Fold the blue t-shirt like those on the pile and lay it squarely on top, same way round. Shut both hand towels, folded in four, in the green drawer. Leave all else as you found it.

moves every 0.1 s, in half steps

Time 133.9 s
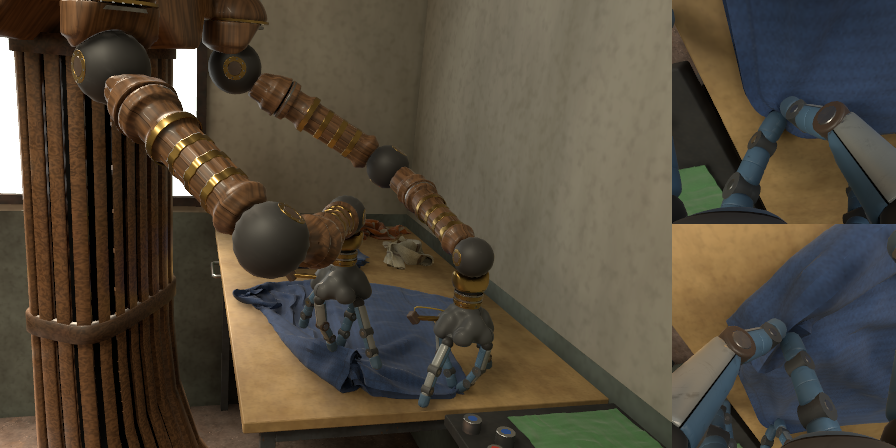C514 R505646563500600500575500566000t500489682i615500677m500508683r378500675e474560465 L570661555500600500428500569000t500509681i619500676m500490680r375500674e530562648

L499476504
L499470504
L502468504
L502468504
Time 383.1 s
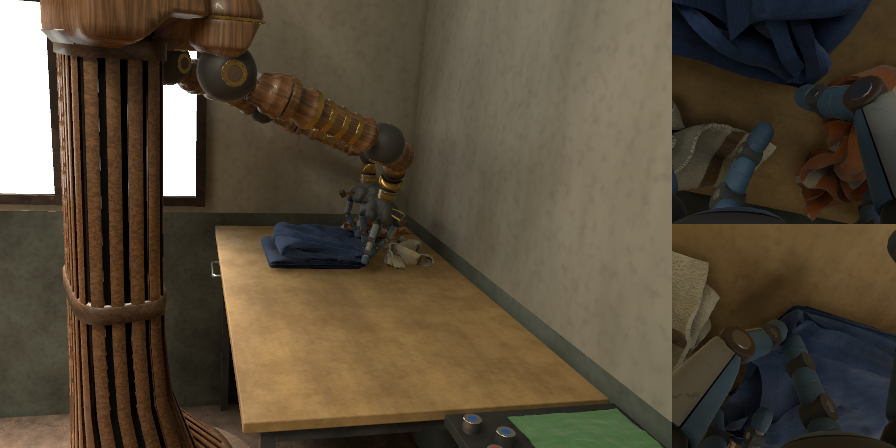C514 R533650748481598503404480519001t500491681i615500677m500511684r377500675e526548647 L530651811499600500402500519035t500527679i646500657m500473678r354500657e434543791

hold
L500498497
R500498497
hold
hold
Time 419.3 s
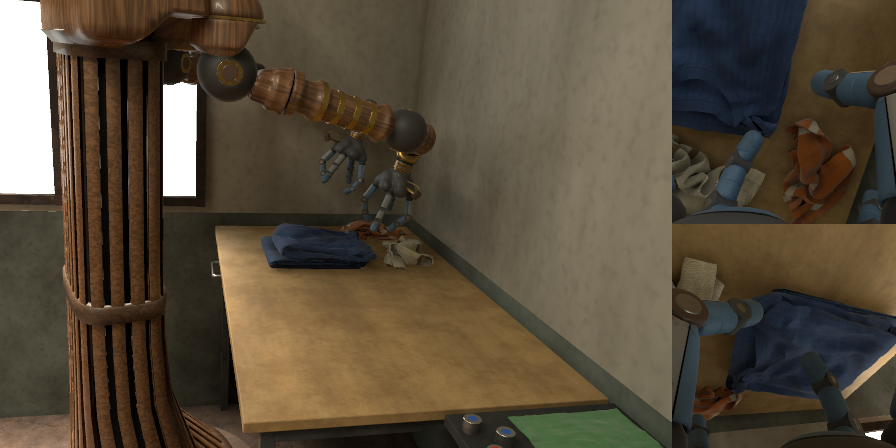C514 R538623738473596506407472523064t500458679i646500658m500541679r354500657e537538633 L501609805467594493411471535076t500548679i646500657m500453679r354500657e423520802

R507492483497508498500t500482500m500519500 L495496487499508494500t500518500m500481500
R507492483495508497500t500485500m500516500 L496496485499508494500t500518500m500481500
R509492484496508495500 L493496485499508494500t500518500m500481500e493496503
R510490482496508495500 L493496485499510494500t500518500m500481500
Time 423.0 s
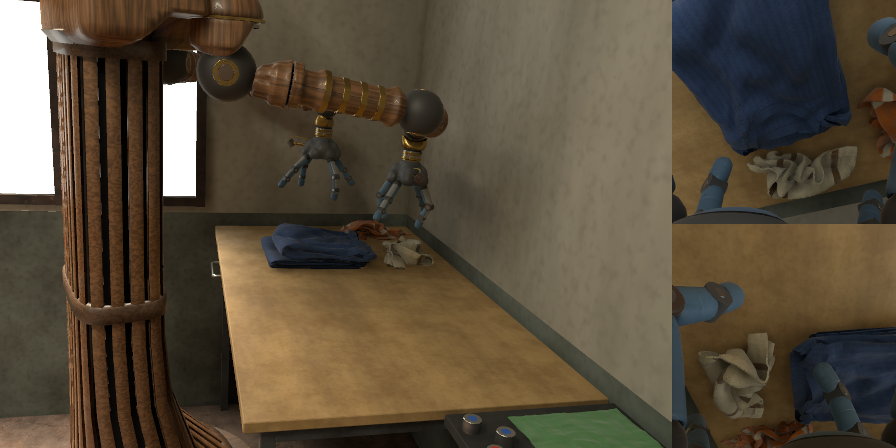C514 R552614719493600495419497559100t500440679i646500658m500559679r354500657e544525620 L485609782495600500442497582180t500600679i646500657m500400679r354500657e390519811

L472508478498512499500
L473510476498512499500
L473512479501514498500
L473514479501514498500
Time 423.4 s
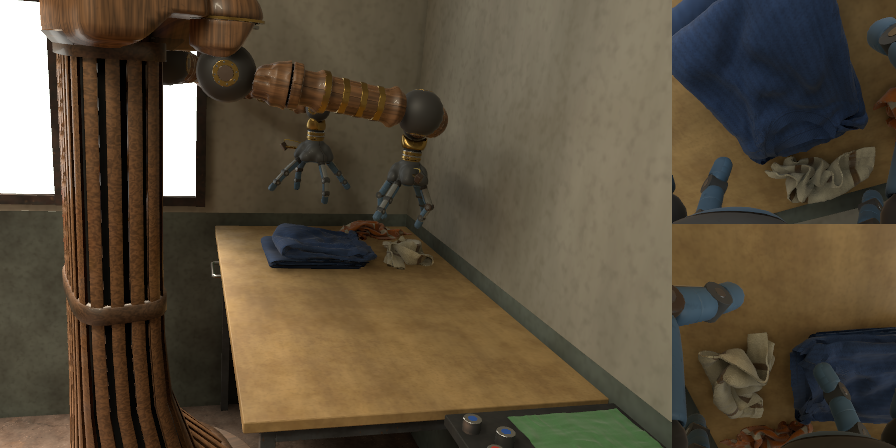C514 R552614719493600495419497559100t500440679i646500658m500559679r354500657e544525620 L479612778497600500451498587180t500600679i646500657m500400679r354500657e385520812

L474514477500514497500
L474514477500514497500
L473516479500514497500e486506500
L475516480500514497500e486506500
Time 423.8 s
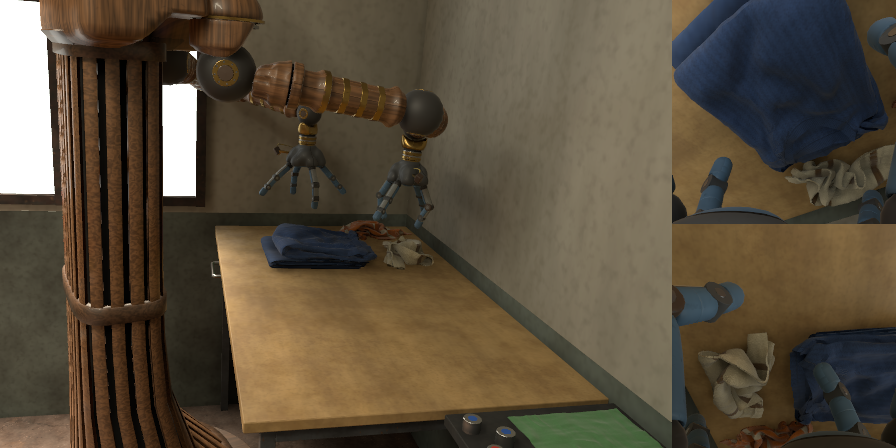C514 R552614719493600495419497559100t500440679i646500658m500559679r354500657e544525620 L474616774499600500460499592180t500600679i646500657m500400679r354500657e380522812

L475518480501510498500e488510499
L474522477500508500500e491514499
L474526477500508500500e494516498
L474530477500508500500e494516498
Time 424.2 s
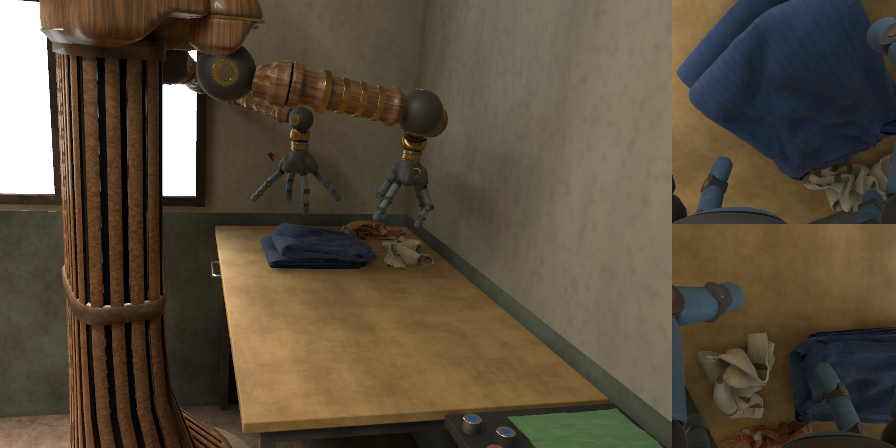C514 R552614719493600495419497559100t500440679i646500658m500559679r354500657e544525620 L468621770500600500467500595180t500600679i646500657m500400679r354500657e376524812

L476530478500506500500
L477532481500506500500
L478534482500508500500
L484534484500508500500
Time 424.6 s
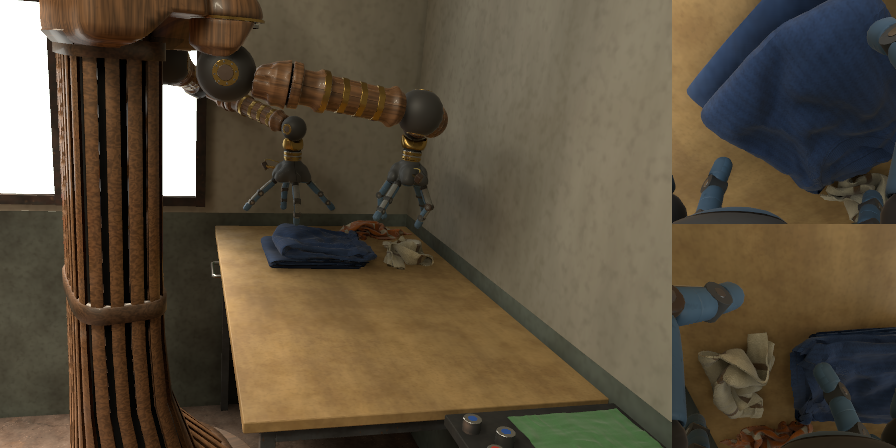C514 R552614719493600495419497559100t500440679i646500658m500559679r354500657e544525620 L464628766500600500472500596180t500600679i646500657m500400679r354500657e374528811

L489534488500506500500
L491534491500504500500
L495532494
L496530495500502500500
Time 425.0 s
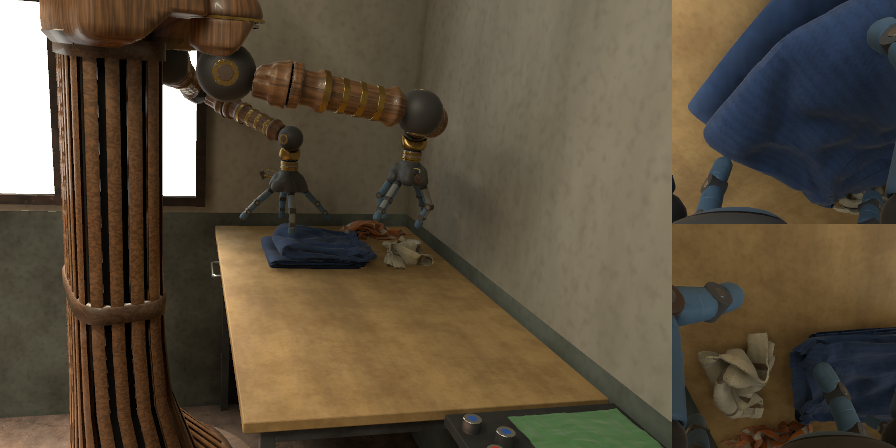C514 R552614719493600495419497559100t500440679i646500658m500559679r354500657e544525620 L462636764500600500476500597180t500600679i646500657m500400679r354500657e374533810

L498530496
L498530496
L498530496
L497528498
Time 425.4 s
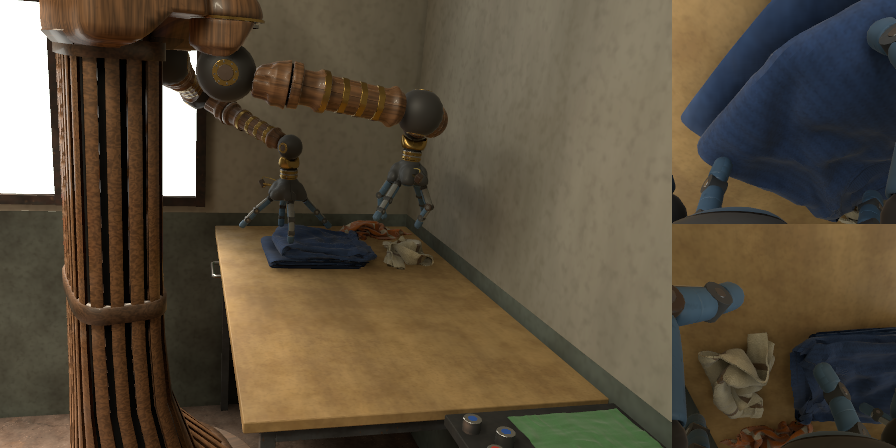C514 R552614719493600495419497559100t500440679i646500658m500559679r354500657e544525620 L461644764500600500477500597180t500600679i646500657m500400679r354500657e374537809

L497528498
L500524497
L500514497
hold
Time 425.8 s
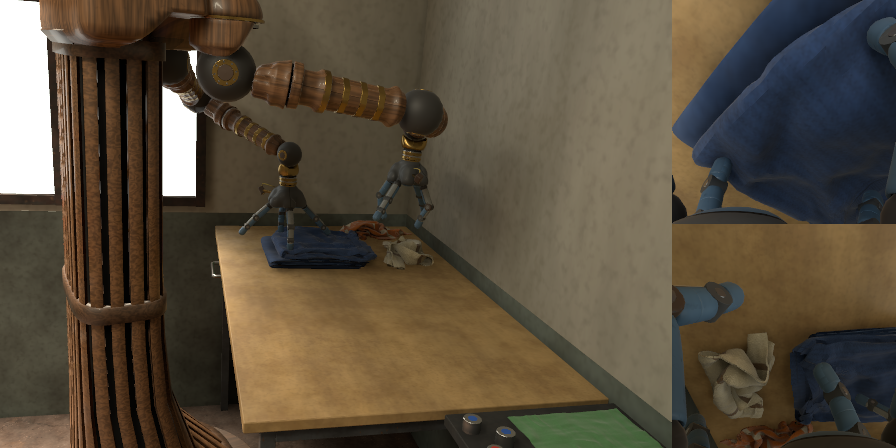C514 R552614719493600495419497559100t500440679i646500658m500559679r354500657e544525620 L461649764500600500477500597180t500600679i646500657m500400679r354500657e375540808

hold
hold
Lt500499499
L500502497
hold
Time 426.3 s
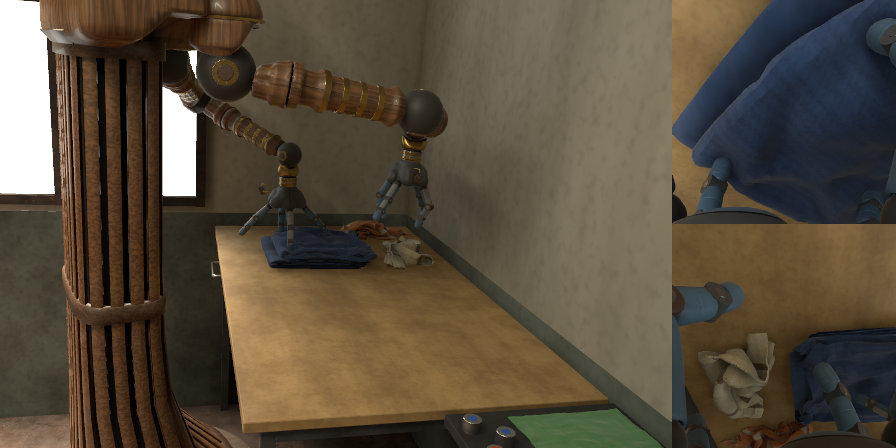C514 R552614719493600495419497559100t500440679i646500658m500559679r354500657e544525620 L461649764500600500477500597180t500599678i646500657m500400679r354500657e375540808

hold
L500500497
Lt500500501m500500501
L498502499
hold
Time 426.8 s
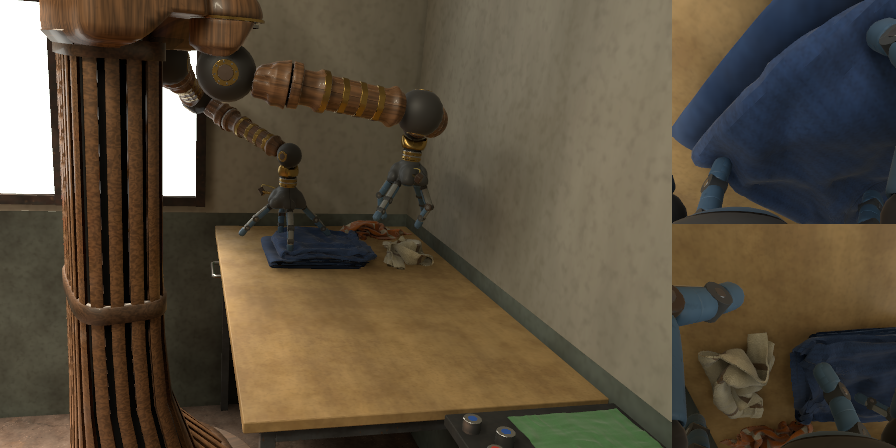C514 R552614719493600495419497559100t500440679i646500658m500559679r354500657e544525620 L461650764500600500477500597180t500600679i646500657m500400679r354500657e375541808

Lm500501500
L500500497
Lt500497501i499500501m500504501r501500501
L500502497t500493501i496500504m500509502r505500504
Lt500491501i492500506m500512502r507500506
Lt500494501i492500506m500509502r508500506
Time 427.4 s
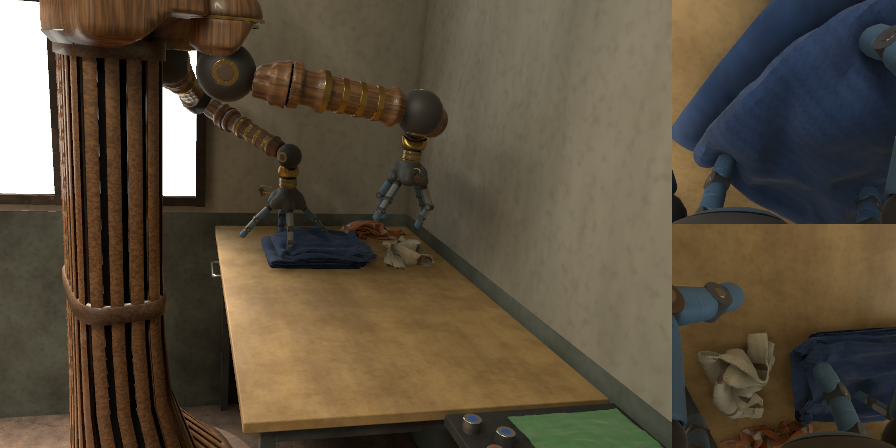C514 R552614719493600495419497559100t500440679i646500658m500559679r354500657e544525620 L461650764500600500477500597165t500593680i640500662m500408681r359500662e375541808

L498500496t500497500i492500506m500503500r508500506
L498502496t500500499i492500505m500499499r508500506
Lt500501499i494500504m500498499r508500505
Lt500500499i495500503m500499499
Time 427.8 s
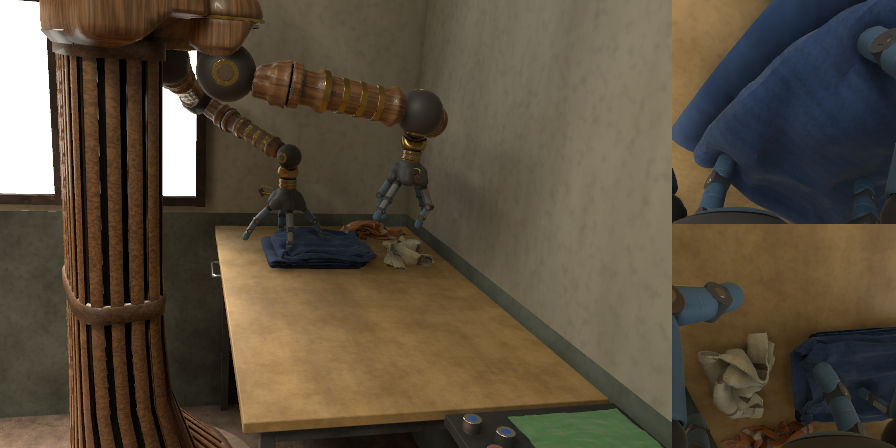C514 R552614719493600495419497559100t500440679i646500658m500559679r354500657e544525620 L461651764500600500477500597165t500593679i632500667m500408680r369500669e375541808

L500500497t500499500i500500501r501500500
Li503500498r495500497
Li506500497r493500496
Li506500496r493500495
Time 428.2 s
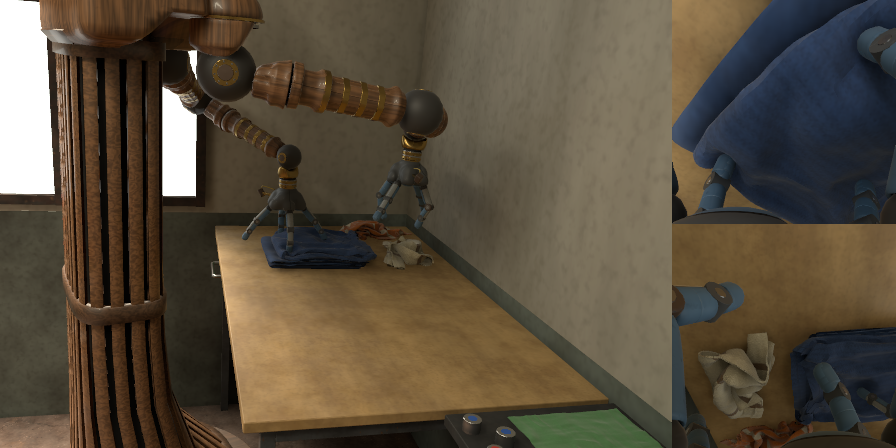C514 R552614719493600495419497559100t500440679i646500658m500559679r354500657e544525620 L461651764500600500477500597165t500592679i637500665m500407680r364500666e375542808

Li505500496r495500496
Li503500497r496500497
L498502499i503500497r496500497
L498504499i503500498m500500499
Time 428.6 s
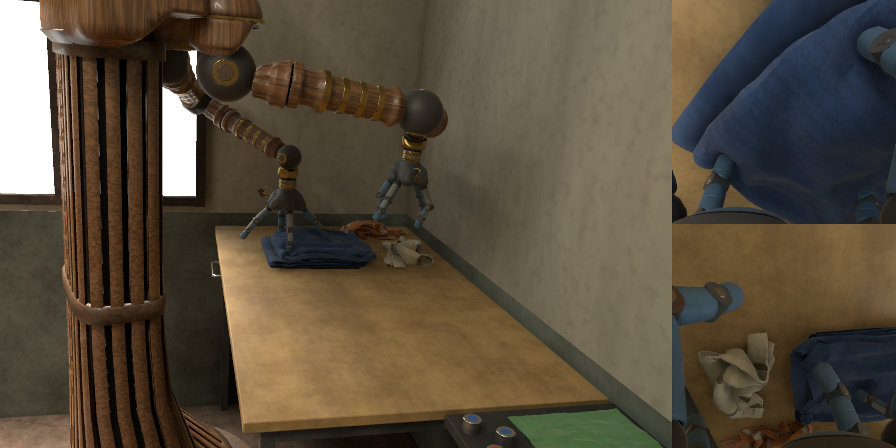C514 R552614719493600495419497559100t500440679i646500658m500559679r354500657e544525620 L461651764500600500477500597165t500592679i640500662m500407680r359500662e375542808

Lr498500499
L500502497i502500499
L500502497r499500499
L500502497t500499500
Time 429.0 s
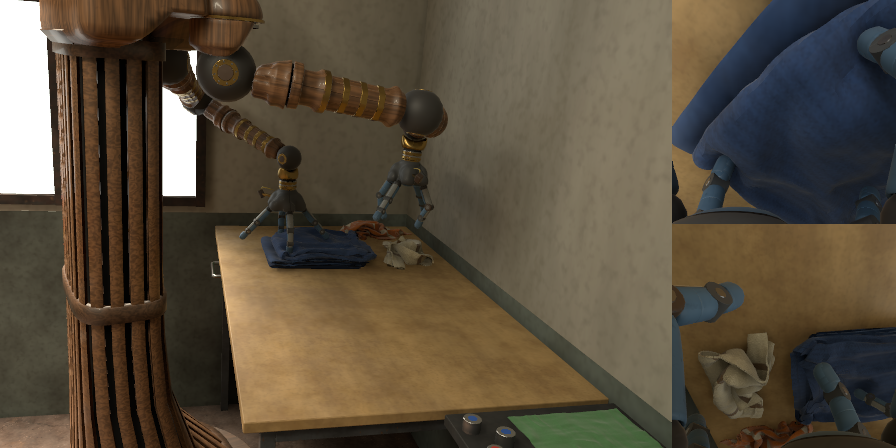C514 R552614719493600495419497559100t500440679i646500658m500559679r354500657e544525620 L461652764500600500477500597165t500592679i643500660m500407679r358500661e375542808

L500502497i501500499r499500499
L500504497r499500499
L500502497
hold
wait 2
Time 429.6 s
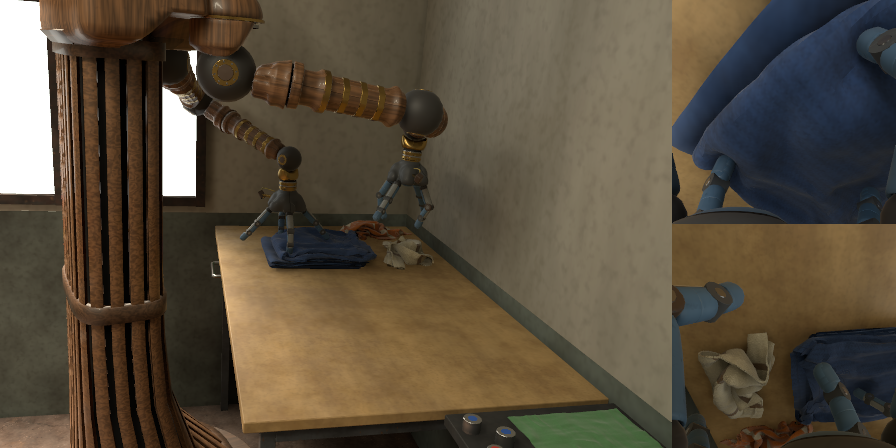C514 R552614719493600495419497559100t500440679i646500658m500559679r354500657e544525620 L461652764500600500477500597165t500591679i642500661m500407678r357500660e375542807

L498502499
hold
hold
L498500496
L496500495
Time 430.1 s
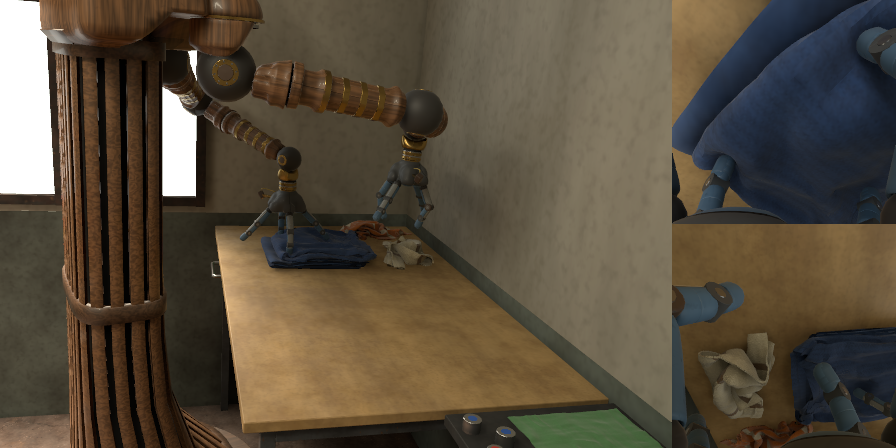C514 R552614719493600495419497559100t500440679i646500658m500559679r354500657e544525620 L461653764500600500477500597165t500591679i642500661m500407678r357500660e375543807

L495500497
L492502497
L493502495
L493500495
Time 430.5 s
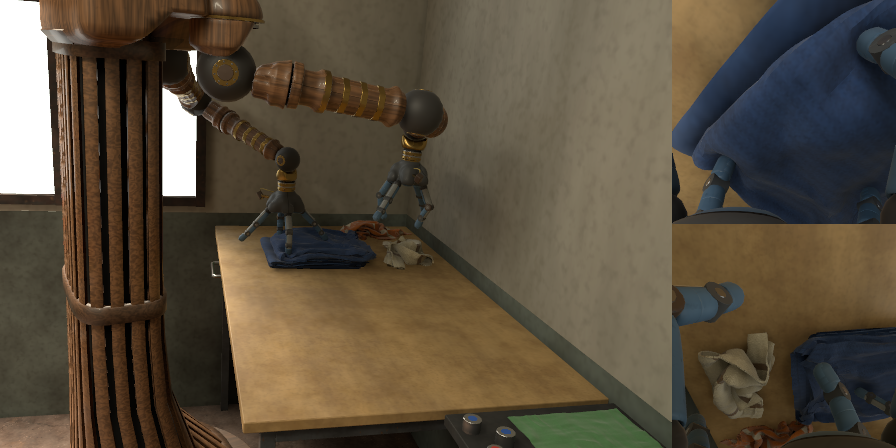C514 R552614719493600495419497559100t500440679i646500658m500559679r354500657e544525620 L460653764500600500477500597165t500591679i642500661m500407678r357500660e374543807

L493500495
L492500497
L493502495m501501501
L493502495
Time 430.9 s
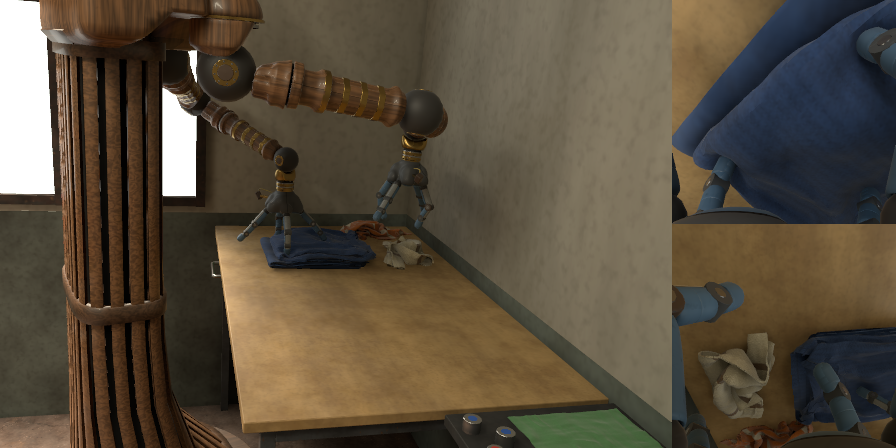C514 R552614719493600495419497559100t500440679i646500658m500559679r354500657e544525620 L459653763500600500477500597165t500591679i642500661m499407679r357500660e373543807

L492500497
L492500497
L492502497
hold
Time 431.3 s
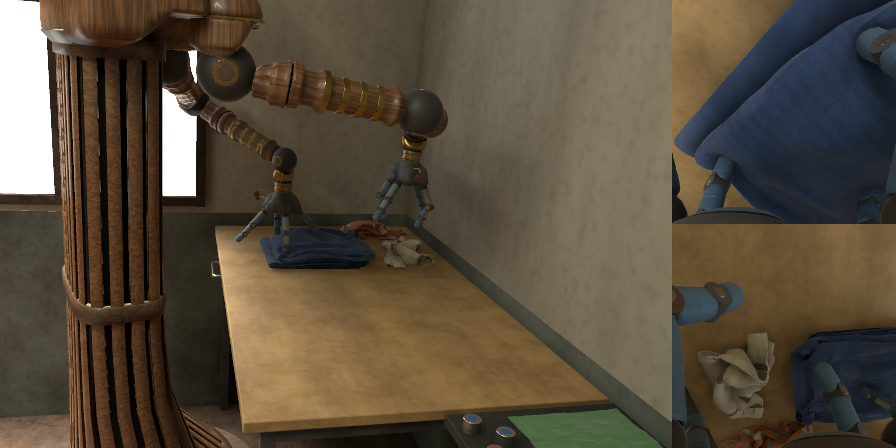C514 R552614719493600495419497559100t500440679i646500658m500559679r354500657e544525620 L457654763500600500477500597165t500591679i642500661m499407679r357500660e372543807

L495500497
L493500495
L492502497
L492502497
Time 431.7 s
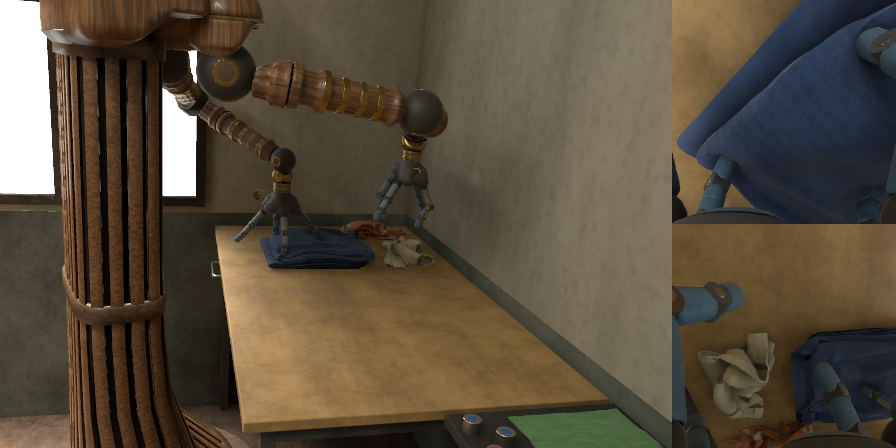C514 R552614719493600495419497559100t500440679i646500658m500559679r354500657e544525620 L456654763500600500476500597165t500591679i642500661m499407679r357500660e371543807

L493500495
L493500495
hold
hold
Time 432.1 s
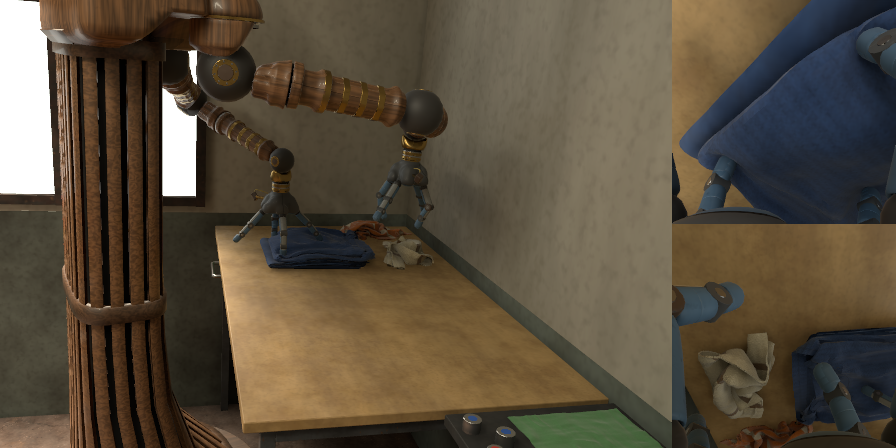C514 R552614719493600495419497559100t500440679i646500658m500559679r354500657e544525620 L456654763500600500476500597165t500591679i642500661m499407679r357500660e370543807

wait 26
L500494497
L500492497
L500492497
L500490497
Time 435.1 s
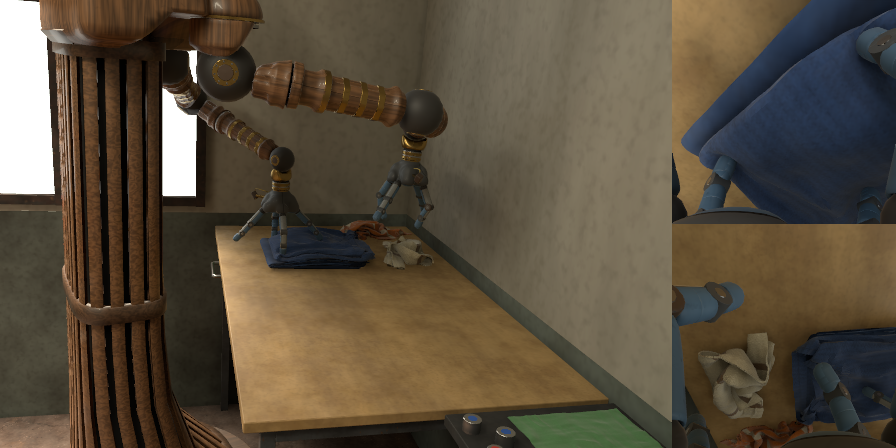C514 R552614719493600495419497559100t500440679i646500658m500559679r354500657e544525620 L456653763500600500476500597164t500591679i642500661m499407679r357500660e370542807

L500484497
L500480497
L500478497
L500478497
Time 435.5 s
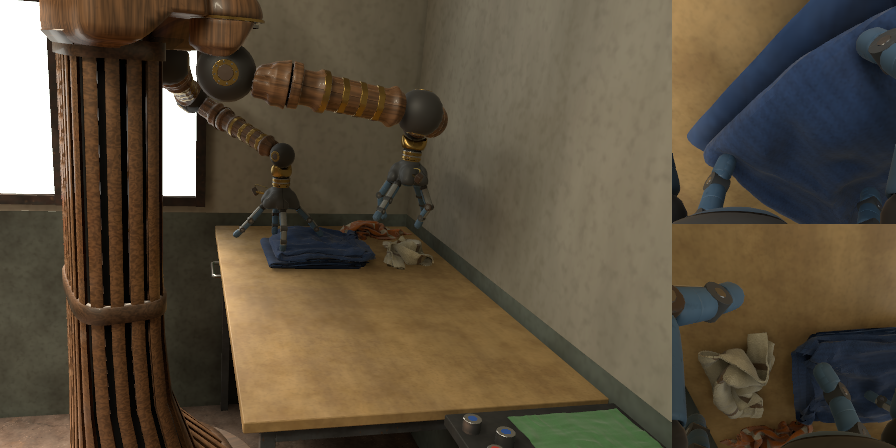C514 R552614719493600495419497559100t500440679i646500658m500559679r354500657e544525620 L456649763500600500476500597164t500591679i642500661m500407679r357500660e370540808

L498478499t500504500i505500496m500497500r497500498
L498478499t500508500m500493500
L503474500
L507472500
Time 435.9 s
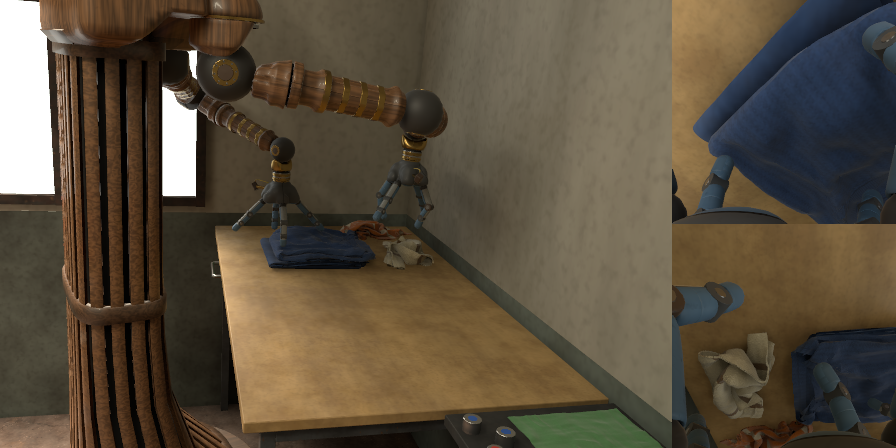C514 R552614719493600495419497559100t500440679i646500658m500559679r354500657e544525620 L456644763500600500477500597176t500598679i646500658m500402679r354500658e369537809

L509470501t500502499
L509466501t500501500
L510464502t500501500
L510466502
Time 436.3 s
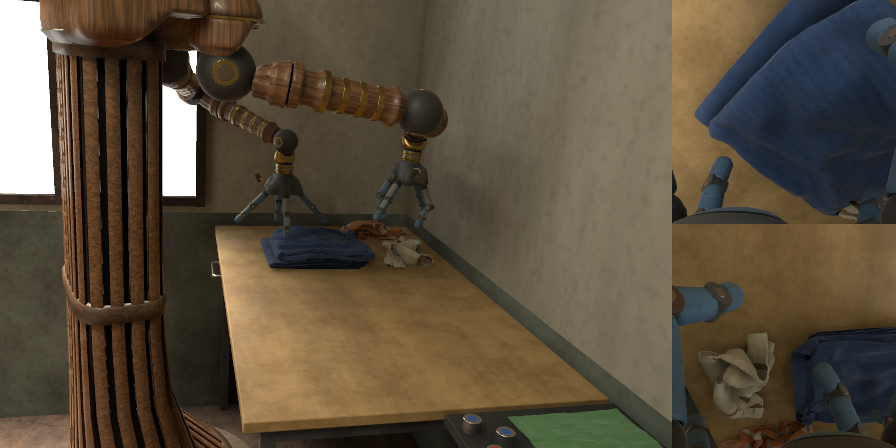C514 R552614719493600495419497559100t500440679i646500658m500559679r354500657e544525620 L458638764500600500477500597179t500600679i646500657m500401679r354500658e370534810

L510468502
L507472500
L503484500
L501494498
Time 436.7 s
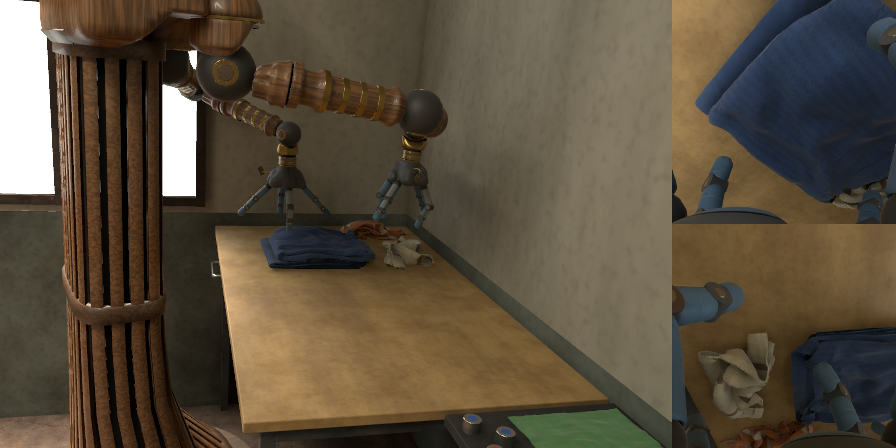C514 R552614719493600495419497559100t500440679i646500658m500559679r354500657e544525620 L460632765500600500477500597179t500600679i646500657m500401679r354500658e371531810

hold
hold
R493494483500502500500t500503500m500497500 L512492504500496500500t500497500m500501500
R484488467500504500500t500508500m500492500 L525484510500492500500t500491500m500507500
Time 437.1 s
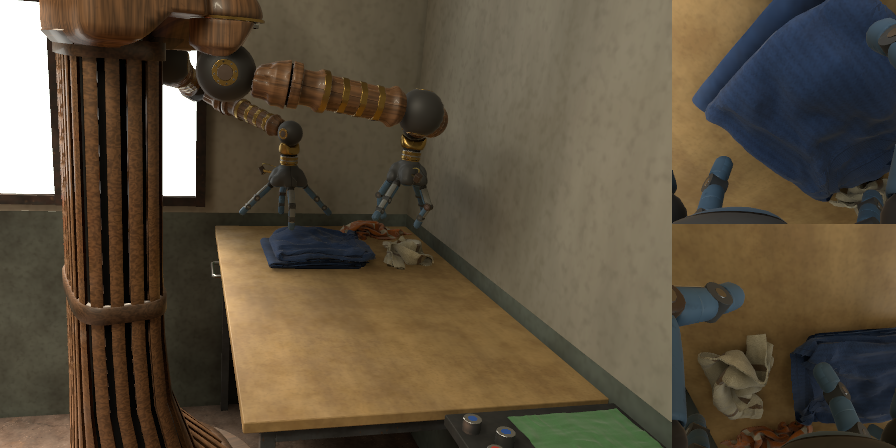C514 R551614717493600495420497560098t500441679i646500658m500558679r354500657e544525618 L462631766500600500475500597177t500598679i646500657m500401679r354500658e372531810

R481486460500504500500t500512500m500488500 L532480510502490501500t500488500m500510500
R481486457500504500500t500512500m500488500 L534480511503488500500t500490500m500510500
R479486456500506500500t500512500m500488500 L534482514501488498500t500494500m500510500
R478484455498506499500t500502499m500497499e506490467 L537482516500488500500t500496500m500510500
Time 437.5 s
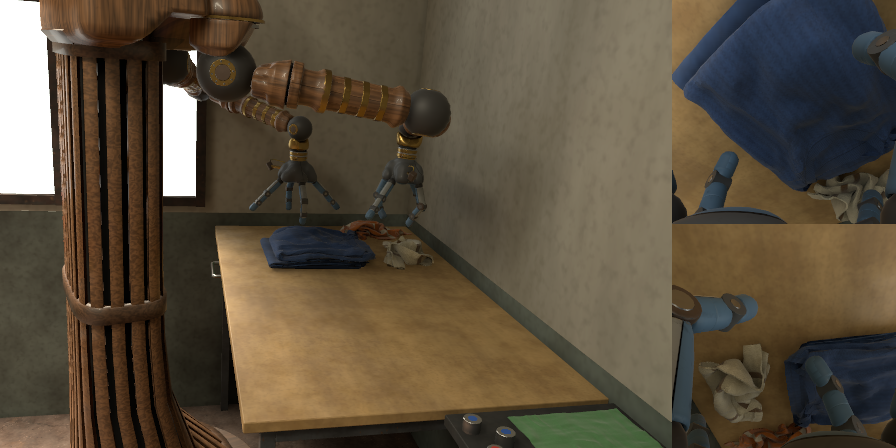C514 R547611708493600496422498563069t500456679i646500658m500544679r354500657e546524609 L469627769500600500466500594153t500587679i646500657m500414679r354500658e377530811

R478484455497506500500t500505499i498500502m500492498r504500504e505488462 L539482515500488500500t500496500m500510500
R477486452499506502500t500504500i500500499m500496500r500500501e504494463 L540480516501488498500t500494500m500510500
R478486448499506502500t500502500m500497500e503494461 L542482517501486498500t500492500m500511500
R479486446500504500500t500504499i499500501m500494499r502500501 L543484518500486500500t500492500m500511500
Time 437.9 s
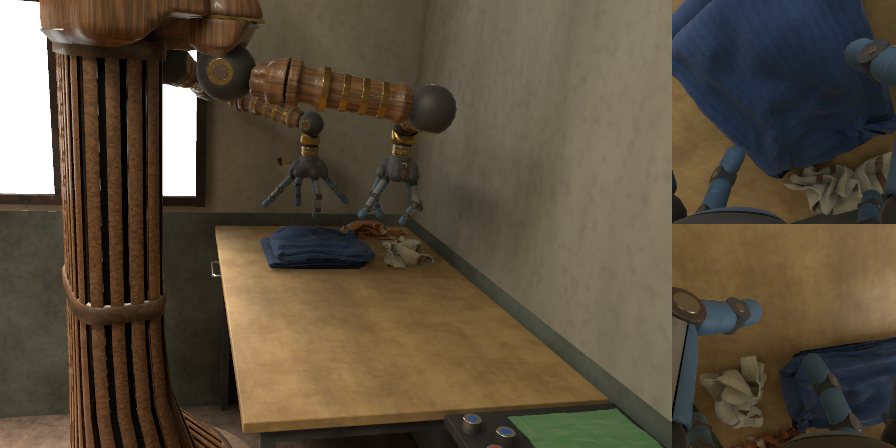C514 R542608698494600495425498567062t500459678i642500661m500540678r355500659e547521599 L479624773500600500457500590133t500579679i646500657m500426679r354500658e383529811

R477486445500506500500t500499500i503500497m500501500r499500499 L543488518500486500500t500492500m500511500e541496497
R475488446499506502500t500503499i503500497m500497499r499500499 L546490518501486498500t500493500m500512500
R476488444499506502500t500500501i504500496m500502501r495500496 L547494520501484498500t500493500m500512500
R476490444499506502500m500499500r497500497 L547496520501484498500t500491500m500512500
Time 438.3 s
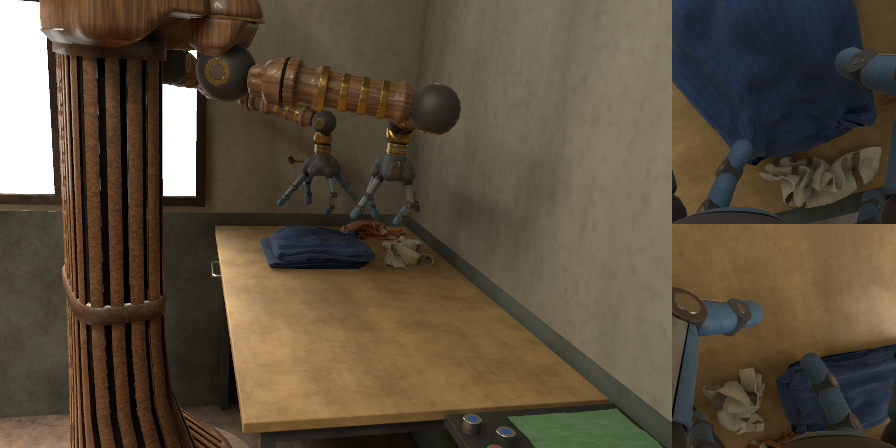C514 R538606688494600496428498569058t500461678i641500662m500538678r357500660e547520587 L488622778500600500448500585114t500571679i646500657m500438679r354500658e391529810

R477490442499506502500t500503499i502500498m500494498r500500499 L547496520501484498500t500488500m500513500
R477492442500508500500t500499501i505500495m500501501r498500498e494492452 L547498520500484500500t500488500m500513500
R478494441504508498500i505500496 L548498522500484500500t500488500m500513500
R476494440508510496500t500498501i508500493r498500498 L548498522503484500500t500488500m500514500e548498490
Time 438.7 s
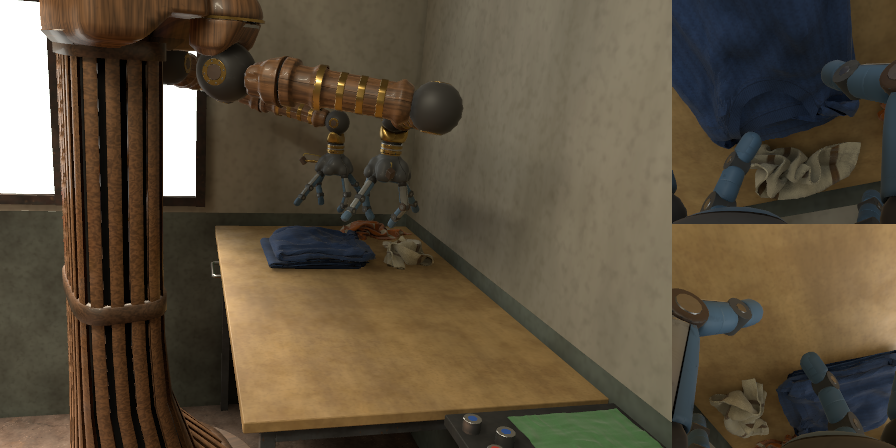C514 R532604674495600498433498574059t500460679i641500662m500539679r354500657e545519574 L500622783499600499436500577081t500555679i646500657m500454680r354500658e399531808

R476494440510510497500i505500496 L548500522503484500500t500487500m500513500
R478494441511510498500i504500497 L547498523501484498500t500487500m500507499
R478494441511510498500 L546500522501484498500t500487500m500505499
R479494443510508497500 L546502522501486498500t500499500i499500500m500504499
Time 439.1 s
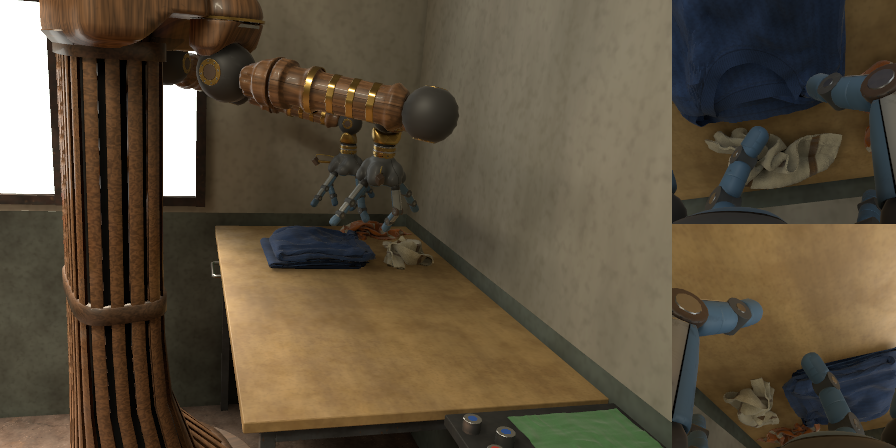C514 R528603661498600507439493579060t500460679i646500658m500540679r354500657e539521555 L511622789499600500427500569055t500539679i646500657m500464679r354500658e408531806

R480496445510508497500e468502427 L546504522501486498500t500498498i497500503m500508497r502500502e549502483
R480496445510510497500 L544504521501484498500t500496500i500499500m500501500r500500499
R480496445510510497500 L542502520501486498500t500495499i500500501m500502499r501500500
R481496447510508497500 L541504521501486498500t500493498i497500502m500504498r503500502
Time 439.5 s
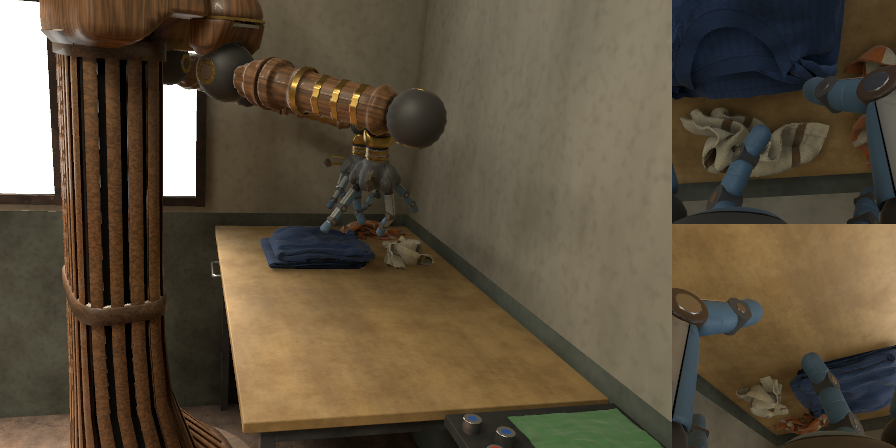C514 R524602650502599515444488582060t500460679i645500658m500540679r354500657e531522538 L521624794499600499420500560048t500536678i645500659m500468678r358500661e418532802

R481496450510508497500 L539506520503486500500t500499500i501500499m500497501r497500497
R483498451508508496500 L538506519503488500500m500499500
R483498454507508497500 L536506518501488498500t500498500i498500501m500503500r495500496
R484498457507506497500 L533508519501488498500t500494497i492500506m500509496r501500501e540502477
